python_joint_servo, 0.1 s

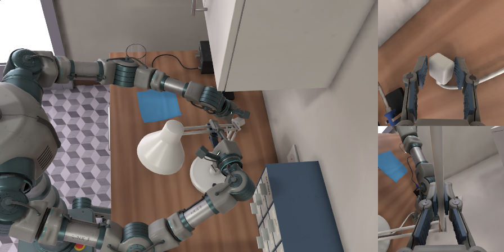R joints 72 17 -37 60 -58 84 -120, 593 -7 336, -19 97 -16, 49 23 84, 7. L joints 64 18 -55 59 -147 67 -4, 753 191 43, 59 5 -81, -48 -78 -40, 41. Torso joints 408. Base. Camera 373 -711 1463, 11 53 -84, 99 -10 7
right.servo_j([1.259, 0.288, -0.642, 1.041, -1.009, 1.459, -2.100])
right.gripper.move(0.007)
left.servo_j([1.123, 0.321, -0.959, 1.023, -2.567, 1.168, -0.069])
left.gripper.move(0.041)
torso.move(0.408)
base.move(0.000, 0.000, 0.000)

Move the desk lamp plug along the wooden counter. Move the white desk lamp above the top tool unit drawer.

right.servo_j([1.249, 0.292, -0.641, 1.053, -1.005, 1.455, -2.103])
right.gripper.move(0.001)
left.servo_j([1.115, 0.321, -0.962, 1.023, -2.569, 1.158, -0.065])
left.gripper.move(0.033)
